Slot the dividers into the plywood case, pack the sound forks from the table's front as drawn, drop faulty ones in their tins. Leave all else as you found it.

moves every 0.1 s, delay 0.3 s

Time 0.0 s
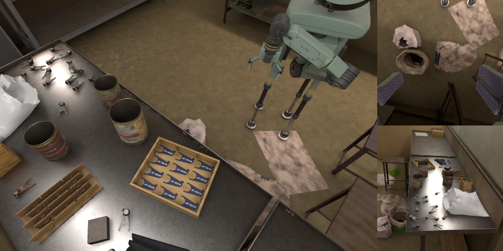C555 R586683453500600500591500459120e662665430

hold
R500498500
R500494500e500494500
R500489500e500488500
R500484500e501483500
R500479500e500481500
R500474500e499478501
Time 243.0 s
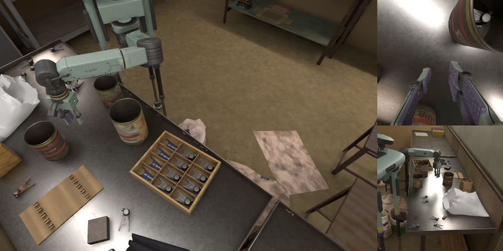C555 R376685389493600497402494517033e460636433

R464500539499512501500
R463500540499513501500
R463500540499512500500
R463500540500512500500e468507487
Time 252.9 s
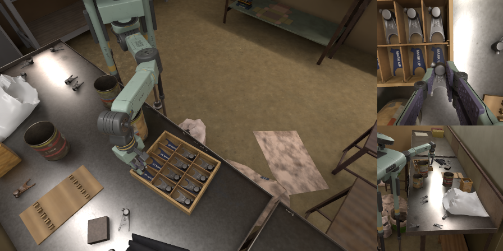C555 R454688336511599493443500418020e458645428

R500500499
hold
hold
hold
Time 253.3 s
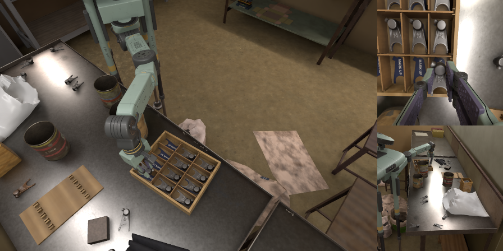C555 R458689334513599492446500416020e455647427

hold
R500506500
R500513500
R500518500
R500519500
R500518500
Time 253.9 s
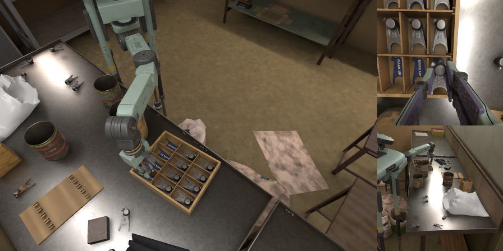C555 R458691333513599492446500416020e456647427

R500515500
R499513500
R500509500
hold
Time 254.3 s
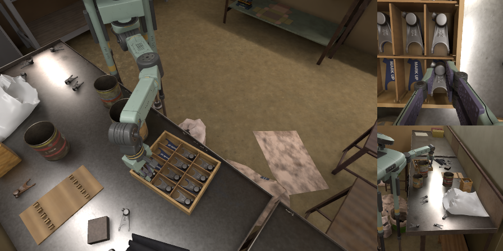C555 R458698334513599492447500415020e459650427

R500500500
hold
R500500500
hold
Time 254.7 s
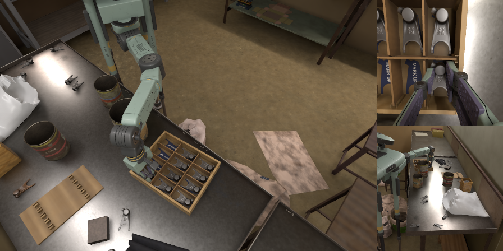C555 R458701334513599492446500416020e460652428

hold
hold
hold
hold
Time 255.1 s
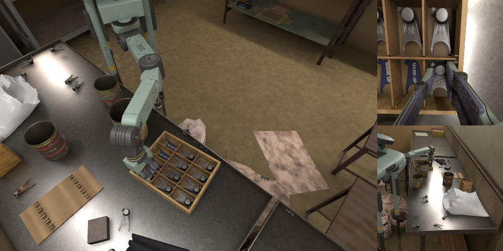C555 R458702334513599492446500416020e460652427

hold
hold
hold
hold
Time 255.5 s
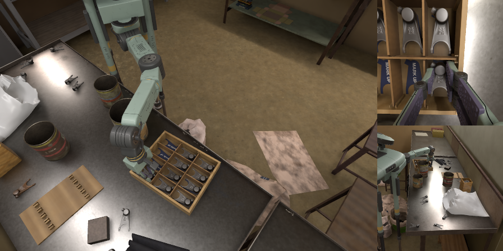C555 R458702334513599492446500416020e460652427

hold
hold
hold
hold
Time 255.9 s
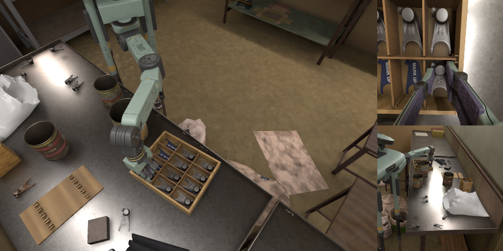C555 R458702334513599492446500416020e460652427

hold
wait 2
R500500500500500500510
hold
hold
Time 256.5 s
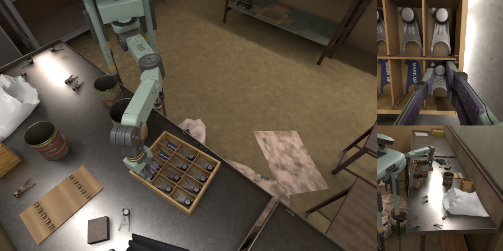C555 R458702334513599492446500416020e460652427

hold
hold
R500500499500500500493
R500497499
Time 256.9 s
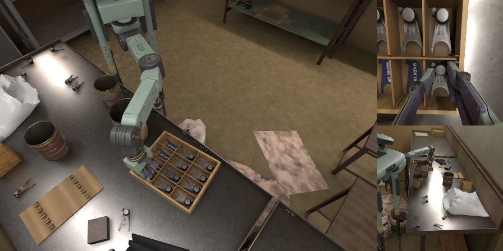C555 R458701334513599492446500416027e460652428

R499492499
R499484500
R500479500
R499475500500503500500
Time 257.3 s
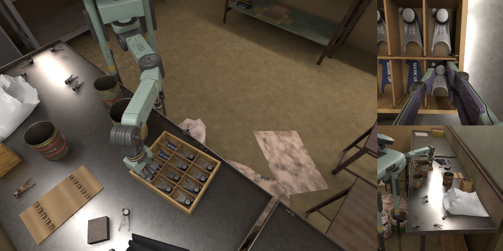C555 R458701334513599493446500416022e460652427

R497471502502509500500
R492464505503516500500
R483458510504523499500
R473462517505527499511
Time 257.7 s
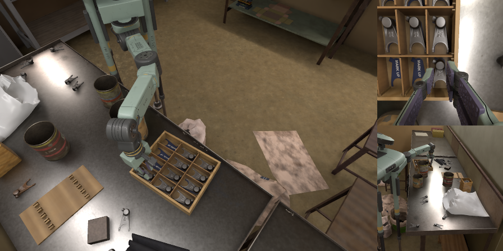C555 R458691334512599492443501418022e457648427

R464472523505528499500
R458484527505527500500
R453494529505526500500
R452499530504525500500e512500506
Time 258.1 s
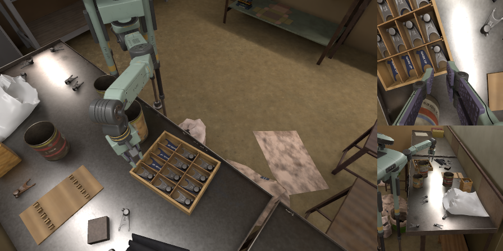C555 R449675339511599494418506443025e454640428

R452501531504524501500
R453501532504523501500
R454501532504523501500
R454501532504523501500
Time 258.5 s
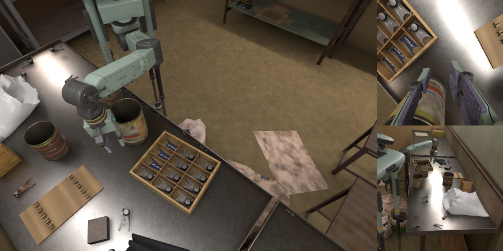C555 R429672352510599496403509479033e460637432

R453501534505524501500
R455501535504524501500
R454501536504524501500
R455501536504523501500
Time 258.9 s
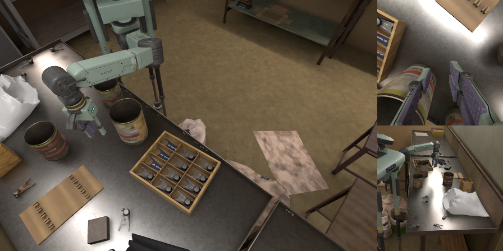C555 R409672366509600497401509514033e461636433

R455500536504523502500
R456500536504524502500
R457500535504524502500
R456501535503523502500
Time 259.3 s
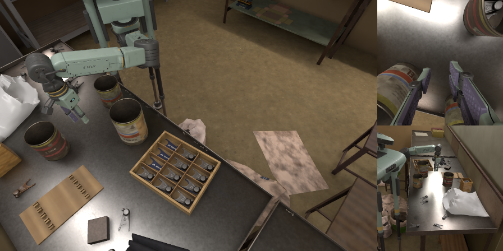C555 R389672382507600500413507548033e457636431

R456501535503523502500e476505489
R457500535503523502500e472506488
R456500535503524502500
R455500536503524502500
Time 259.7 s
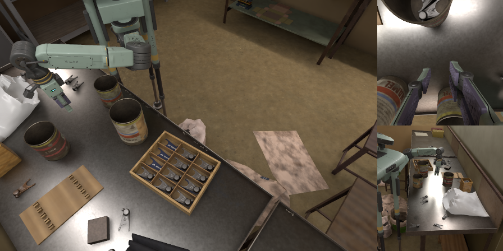C555 R371672397506600502435502576033e449637428

R457500535503523502500
R457500535503523502500
R456500535502524503500
R456501535502524503500
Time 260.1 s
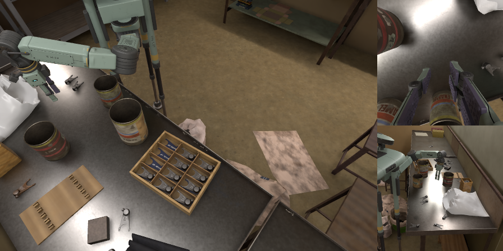C555 R352672413505600504466498594033e436638424

R457500535502523503500
R458500534502523503500
R458500534502523503500
R456500535502523503500
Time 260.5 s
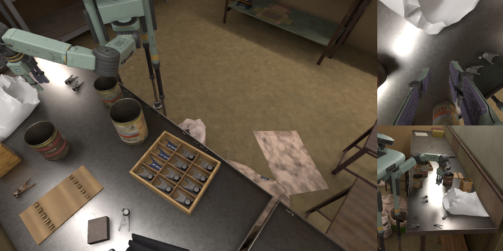C555 R330672431503600506506494600033e414639422

R456500536502524503500
R457500535502523503500
R456500535502523504500e453506516
R456501536502524504500e454507519
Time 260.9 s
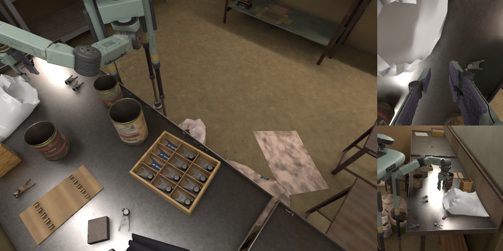C555 R314672444502600508537492593033e399640424

R457501535501523504500
R457504535501524504500
R458510534501526505500
R461521531501527505500
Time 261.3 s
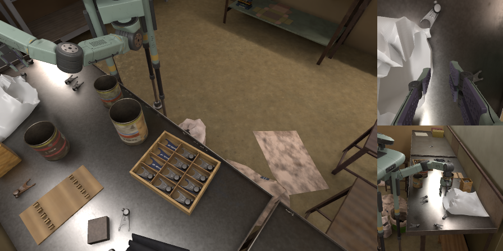C555 R293672461501599511570492571033e374642434

R467531526501526505500
R474535520501523505500
R482535513501519505500
R489528508501514504500
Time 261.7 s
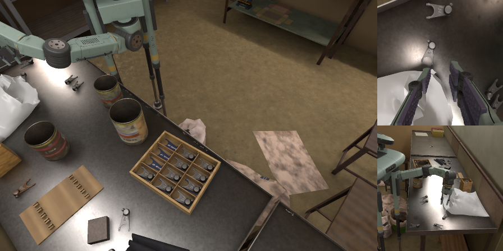C555 R278678474500599512591495542033e362645443

R494517504501508502500
R498508501500503501500
hold
hold
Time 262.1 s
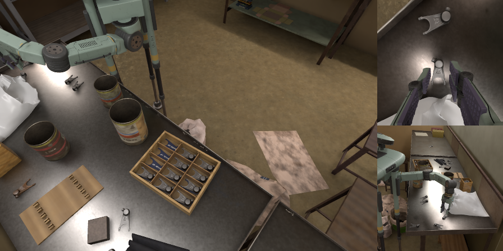C555 R271691480498599514599500517033e356653446

R500499500500500500500
hold
R500503500
R500508499
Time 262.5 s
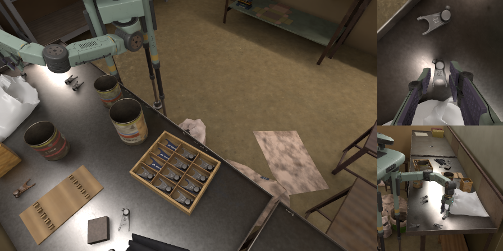C555 R270693480498599514599500516033e356654446

R500513499500500500494
R500516499
R500516500
R500514500
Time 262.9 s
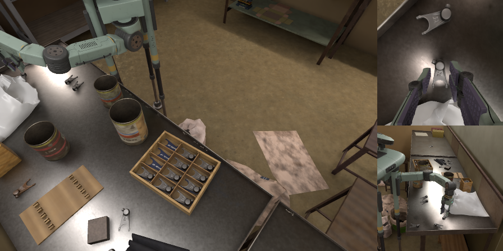C555 R270695480498599514599500516033e356655446

R500510500
R500507500
R500504500500500500494
R500502500
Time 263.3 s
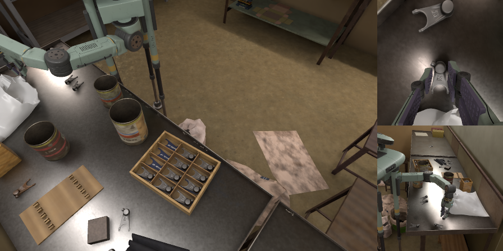C555 R270701480498599514599500515027e356658444

R500501500
hold
R500501500500500500496
hold
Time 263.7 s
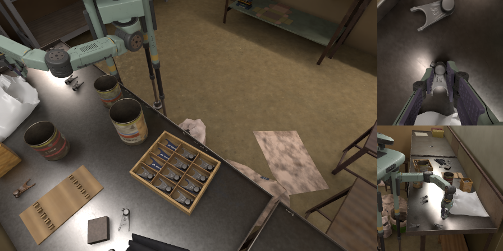C555 R270703480498599514599500515021e356659444

R500500500500500500495
hold
hold
hold
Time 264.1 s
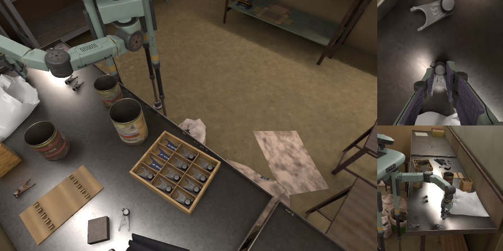C555 R270703480498599514599500515021e356659444

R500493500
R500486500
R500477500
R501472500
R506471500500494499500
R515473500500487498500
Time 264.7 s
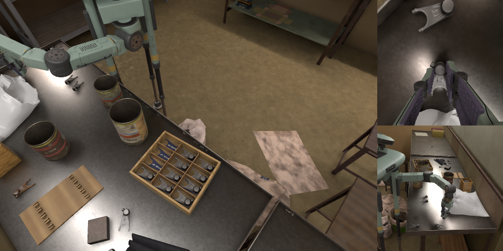C555 R270700480498599514599500515021e356658445

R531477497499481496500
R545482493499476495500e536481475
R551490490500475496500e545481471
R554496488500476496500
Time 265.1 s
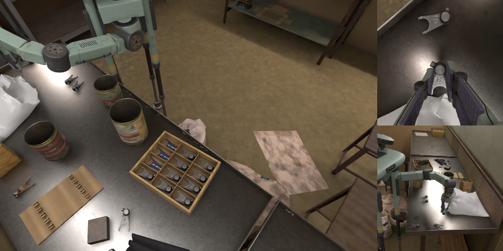C555 R273689480498599514597499524020e358652444

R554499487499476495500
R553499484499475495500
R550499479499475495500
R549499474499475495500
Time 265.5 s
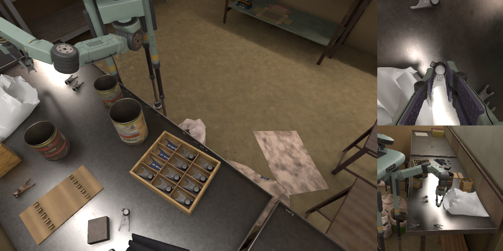C555 R294683476498599511582495557020e375644433

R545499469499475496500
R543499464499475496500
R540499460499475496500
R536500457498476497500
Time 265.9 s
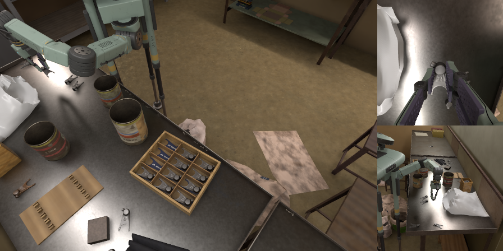C555 R316683467500600509555492583020e397641425

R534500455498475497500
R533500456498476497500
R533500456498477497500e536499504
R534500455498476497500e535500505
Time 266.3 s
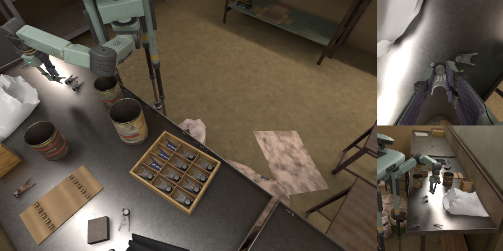C555 R334683450502600507520492598020e418638422

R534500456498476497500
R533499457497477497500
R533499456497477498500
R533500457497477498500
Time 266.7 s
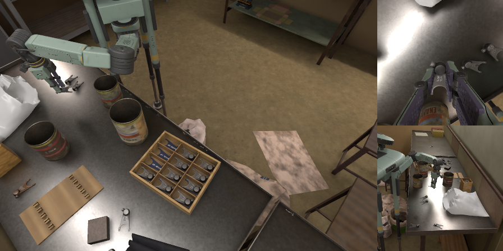C555 R348683430503600506483494598020e435638424

R534500456497476498500
R533500456497476498500
R534499455497476498500e514501505
R533500456496476498500e512507502
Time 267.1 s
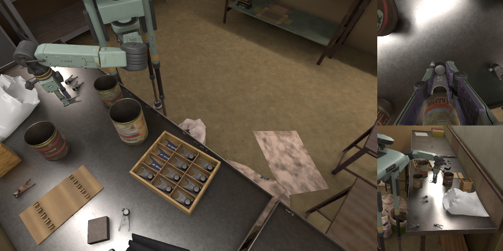C555 R363683411505600504450499587020e447636427

R533500457496477498500
R533500456497477499500
R532500457497477499500
R533500456496476499500
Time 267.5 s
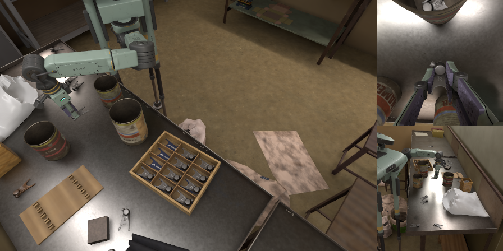C555 R377683392506600502422503563020e454637429

R535500456496476499500
R537500458496475499500
R539500463495475499500
R543499467495475499500
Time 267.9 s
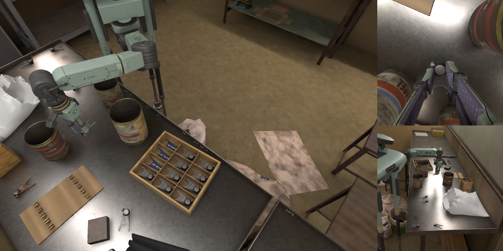C555 R391683373507600500405507531020e455638430

R547499472495474499500
R549499478496475499500
R552500484496475500500
R553500489495476500500
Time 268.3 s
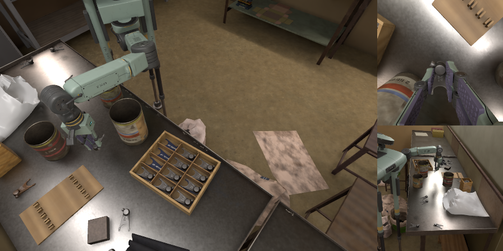C555 R409683356508600498401508493020e456638430

R554500493496476500500
R553500495496476500500
R554503495496476500500
R551506495496478500500
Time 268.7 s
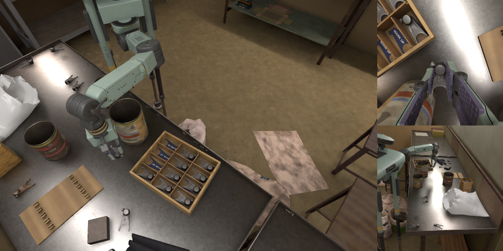C555 R432683348510599495410507456020e462638433

R543511496496480500500
R533513498497484500500
R521511499498490500500
R510506499499495500500
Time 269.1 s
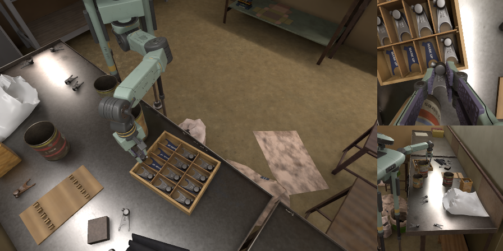C555 R455684346511599493431503427020e468639437

R503502499
hold
R500500500500500500500
hold
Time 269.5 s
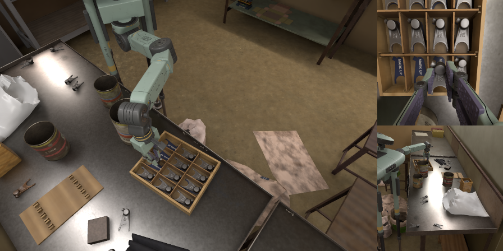C555 R465689345512599492445500417020e472642438

hold
R499506500
R499513499500499500500
R500518499
R500519500
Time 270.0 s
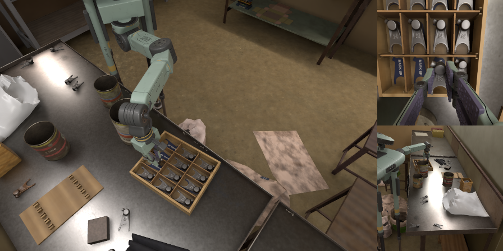C555 R465689345512599492445500416020e472642438

R500518500
R500515500
R500511500
R500507500
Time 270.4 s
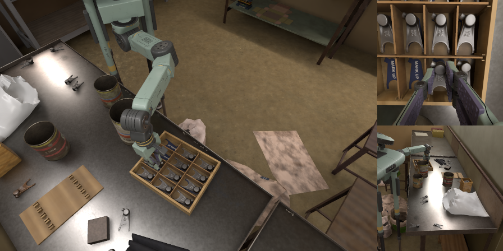C555 R465698344513599492446500416020e474646438

hold
hold
R500501500500500500510
hold
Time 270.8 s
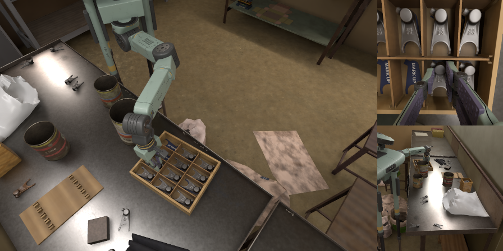C555 R465701344512599492446500416020e474647438

hold
hold
hold
R500501500500500500492
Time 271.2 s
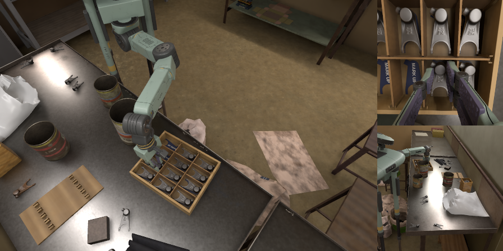C555 R465701345513599492446500416026e475647438

R500500500
R499495500
R499488500
R500481500
